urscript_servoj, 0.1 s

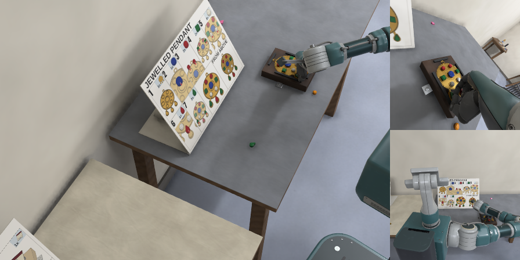R joints 71 65 -83 118 42 -95 105, 500 -296 38, 0 0 -100, 62 -78 0, 0, tips 18 40 104, 19 53 106, 7 43 67, -10 41 60, -21 40 54. Torso joints 620. Base. Camera -24 870 1471, 38 -44 -81, -78 -62 -3
servoj([1.2430, 1.1267, -1.4559, 2.0552, 0.7395, -1.6495, 1.8313])
rq_move(255)
set_thumb([0.018, 0.040, 0.104])
set_index([0.019, 0.053, 0.106])
set_middle([0.007, 0.043, 0.067])
set_ring([-0.010, 0.041, 0.060])
set_little([-0.021, 0.040, 0.054])
set_torso([0.620])
set_base([0.000, 0.000, 0.0000])

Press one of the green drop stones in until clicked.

servoj([1.2712, 1.0681, -1.4289, 2.0877, 0.7716, -1.7476, 1.8604])
rq_move(217)
set_thumb([0.017, 0.026, 0.108])
set_index([0.018, 0.068, 0.108])
set_middle([0.007, 0.043, 0.070])
set_ring([-0.010, 0.040, 0.062])
set_little([-0.021, 0.039, 0.058])
set_base([0.000, 0.000, -0.0004])
